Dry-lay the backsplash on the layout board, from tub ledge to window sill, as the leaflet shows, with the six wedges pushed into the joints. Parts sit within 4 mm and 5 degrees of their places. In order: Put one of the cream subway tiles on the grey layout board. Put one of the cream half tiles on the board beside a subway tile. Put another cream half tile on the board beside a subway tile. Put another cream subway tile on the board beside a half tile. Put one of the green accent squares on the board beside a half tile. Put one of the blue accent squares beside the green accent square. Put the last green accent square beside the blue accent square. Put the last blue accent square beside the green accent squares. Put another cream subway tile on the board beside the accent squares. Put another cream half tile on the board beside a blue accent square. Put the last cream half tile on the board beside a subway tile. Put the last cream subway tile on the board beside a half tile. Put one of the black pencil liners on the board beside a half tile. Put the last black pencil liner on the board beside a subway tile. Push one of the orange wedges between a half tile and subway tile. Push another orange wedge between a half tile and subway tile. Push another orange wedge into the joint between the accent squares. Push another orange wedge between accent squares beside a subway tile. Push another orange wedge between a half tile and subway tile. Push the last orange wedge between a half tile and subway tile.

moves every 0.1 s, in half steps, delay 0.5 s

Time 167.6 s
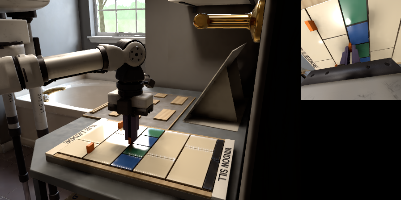C518 R488580396499600500592500460008e408531356

hold
R500502500500500500512
R500500500
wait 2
R500498500
R500486500
R498472506
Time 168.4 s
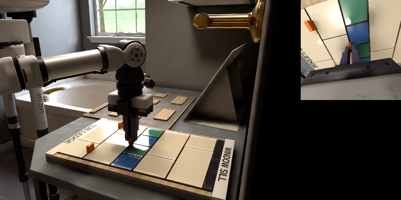C518 R488580396500600500592500460008e408532356

R492466539
R485472573
R482484595
R478494607
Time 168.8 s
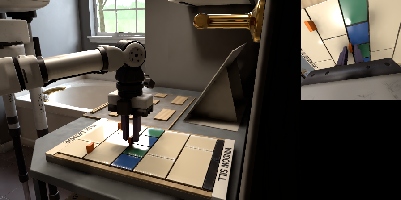C518 R488580396500600500592500460020e408532356

R477498611500502500500
R477500611
R477500611
R477500611500500500503
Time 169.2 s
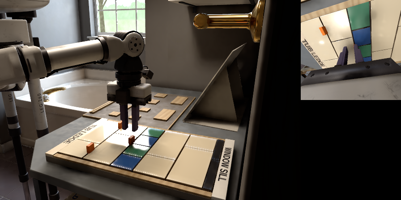C518 R486574404500600500592500460020e410528358

R479500610
R477500609
R477500611
R477500611e571490565
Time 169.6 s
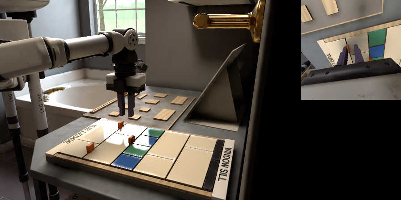C518 R482574427500600499591500459020e420524363

R477500611
R477500611
R477500611
R479500610
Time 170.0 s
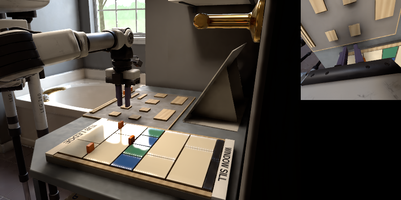C518 R478573451500600499591499459023e434519373

R479500610
R479500610
R479502605
R482506595503502500500
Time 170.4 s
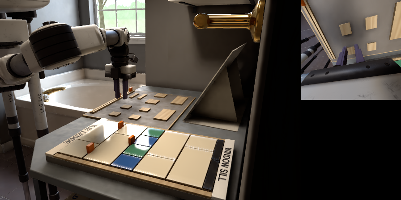C518 R473573475500600499591499459023e449516389

R487510567
R492512539
R497508518
R498504506
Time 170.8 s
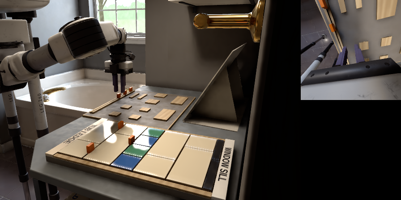C518 R469573499500600499591499459023e460513410

R500502500
hold
hold
hold
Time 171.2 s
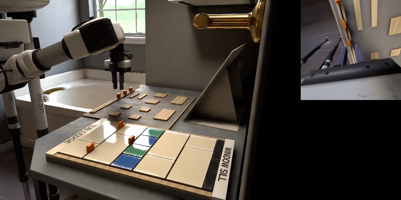C518 R466576515501600500591499458023e465513425

hold
R498512499
R497522500
R498530499
R500530500500498500490
R500522500
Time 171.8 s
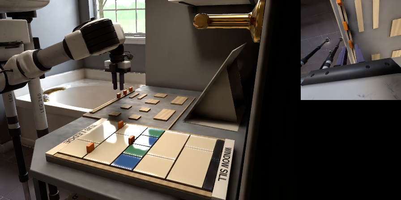C518 R466576515501600500591499458023e465513425

R500512500500500500500
hold
hold
R500500500500500500487
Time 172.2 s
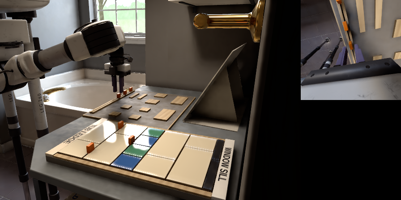C518 R465580515501600500591499459023e466514425

hold
hold
hold
hold
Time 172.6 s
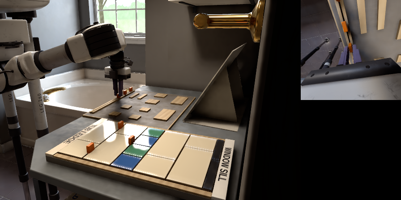C518 R466583515501600500591500459013e466516425

hold
R500486500
R501468498
R503446490
R507436476e494498474
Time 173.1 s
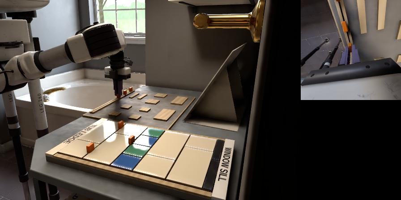C518 R466583515500600500591500459008e466516425

R518450444e494522447
R528476415e485526418
R531492397
R531496394
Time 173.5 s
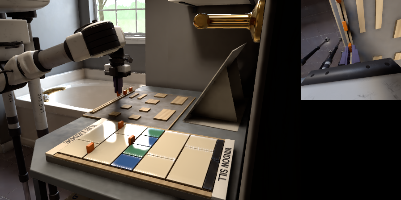C518 R466579514501600500591500459008e466514425

R531500394
R532500395e450502415
R532502395e445500419
R531500394
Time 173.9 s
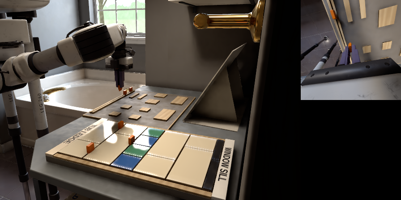C518 R470570501500600501591500459008e463516413

R531500394
R532500395
R531500397
R532500395498498499500
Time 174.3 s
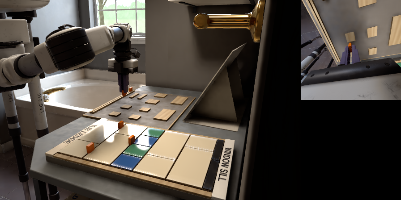C518 R476570478500600500591500459008e454518393

R532500395
R532500395
R532500395
R532500395499500502500
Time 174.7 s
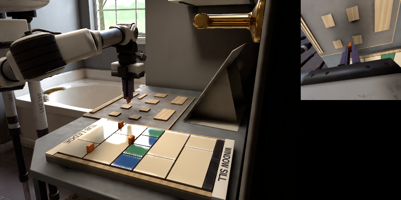C518 R483570455500600500591500459008e441521378

R532500395
R532502395e462498481
R531502397
R530504399
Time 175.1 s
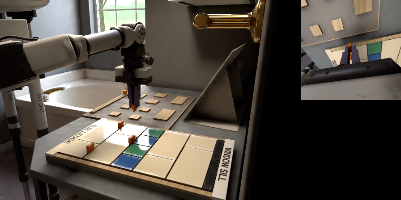C518 R489570433500600500592500460008e430524368

R529516408
R524528421
R516532450
R508528479
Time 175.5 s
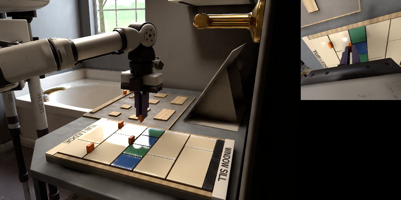C518 R496570410499600500592501460008e422526363

R502518497
R500508500
hold
hold
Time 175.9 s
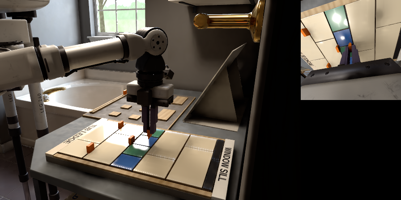C518 R501574391499600499592501460008e418528361

hold
hold
hold
R500502500
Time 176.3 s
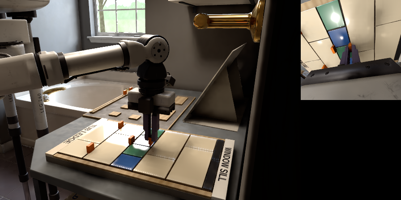C518 R501577390500600499592500460008e418530360

R500506500
R500508500
R500506500
R500504500
R500504500
hold
R497502500
hold
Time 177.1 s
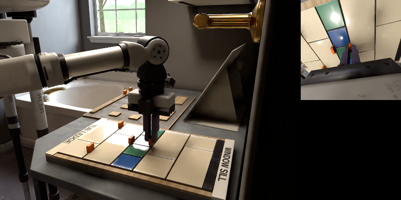C518 R501578390499600499592500460008e418531360

R500502500
hold
R500504500
R500504500
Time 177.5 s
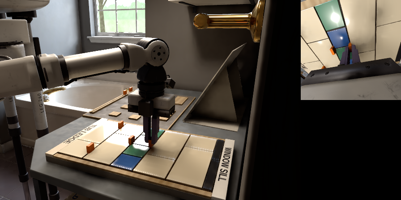C518 R501579390499600499592500460008e417531360

R500506500
R500506500
R500508500
R500506500
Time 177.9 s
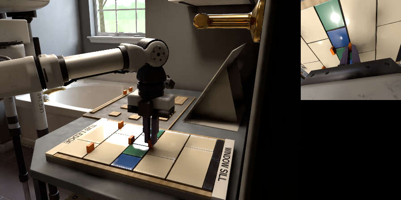C518 R501579390499600499592500460008e417532360

R500506500
hold
hold
R500504500
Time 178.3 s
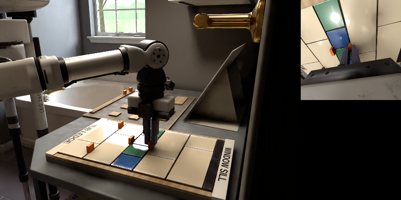C518 R501580390499600499592500460008e417532360

R500502500500500500512
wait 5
R500496500
R500484500
R498472506
